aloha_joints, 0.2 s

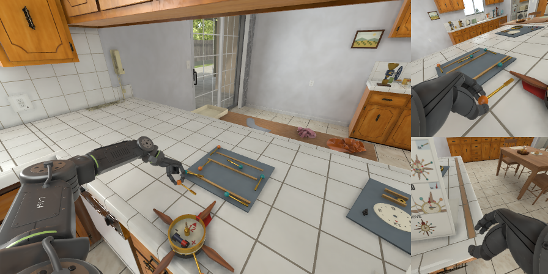R joints -19 121 -60 74 38 52 130, 311 -642 113, 11 60 -79, 78 -54 -31, 32, tips 13 17 104, 20 61 105, 5 62 106, -8 34 55, -18 32 50. L joints 54 79 -67 70 131 -58 -34, 488 467 74, -15 -43 -89, -96 29 2, 15, tips 13 -25 104, 20 -53 106, 4 -53 105, -8 -34 49, -17 -32 46. Torso joints 796. Base. Head 37 29. Camera 125 54 574, 70 53 -48, 60 -80 0
[0.951, 1.371, -1.164, 1.225, 2.290, -1.020, -0.596, 0.18, 0.013, -0.025, 0.104, 0.020, -0.053, 0.106, 0.004, -0.053, 0.105, -0.008, -0.034, 0.049, -0.017, -0.032, 0.046, -0.337, 2.104, -1.054, 1.283, 0.658, 0.916, 2.278, 0.39, 0.013, 0.017, 0.104, 0.020, 0.061, 0.105, 0.005, 0.062, 0.106, -0.008, 0.034, 0.055, -0.018, 0.032, 0.050, 0.796, 0.000, 0.000, 0.000, 0.642, 0.498]

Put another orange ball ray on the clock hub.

[0.965, 1.308, -1.140, 1.124, 2.300, -1.314, -0.848, 0.01, 0.014, -0.041, 0.099, 0.019, -0.043, 0.102, 0.004, -0.045, 0.102, -0.008, -0.033, 0.049, -0.017, -0.033, 0.045, -0.338, 2.104, -1.053, 1.283, 0.657, 0.916, 2.278, 0.40, 0.013, 0.017, 0.104, 0.020, 0.061, 0.105, 0.005, 0.062, 0.106, -0.008, 0.034, 0.056, -0.018, 0.032, 0.050, 0.796, 0.000, 0.000, 0.000, 0.641, 0.498]
